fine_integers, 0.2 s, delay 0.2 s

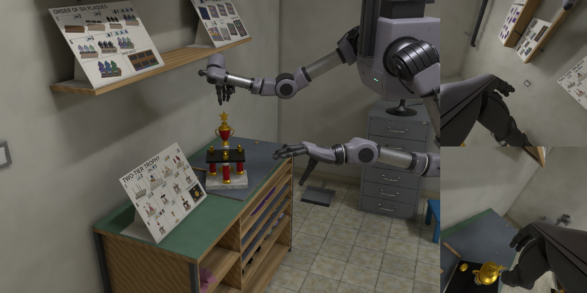R 591 -459 440, 1 0 -100, -40 -92 0, 49, tips 15 15 124, 23 78 125, 5 79 125, -11 40 65, -27 38 59. L 420 286 427, 76 4 -65, -65 20 -73, 96, tips 15 12 123, 26 -105 124, 5 -106 125, -16 -106 122, -40 -102 103. Base. Camera 649 1405 975, -2 -92 -38, -100 4 -4
59113,-45854,43969,-30723,6415,-100,4874,1466,1472,12439,2329,7795,12531,500,7896,12532,-1134,4033,6550,-2708,3776,5904,42035,28565,42670,-15155,18279,-6478,9600,1503,1198,12309,2592,-10544,12443,500,-10621,12529,-1612,-10636,12167,-3973,-10204,10318,0,0,0

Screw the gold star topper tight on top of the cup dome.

59170,-45804,43974,-30721,6415,-103,6057,1444,892,12471,2396,8454,12558,500,8459,12535,-1135,4011,6604,-2735,3769,5944,42045,28566,42685,-15156,18278,-6481,9600,1500,1195,12309,2592,-10541,12444,500,-10617,12530,-1612,-10636,12167,-3972,-10202,10319,4,5,2
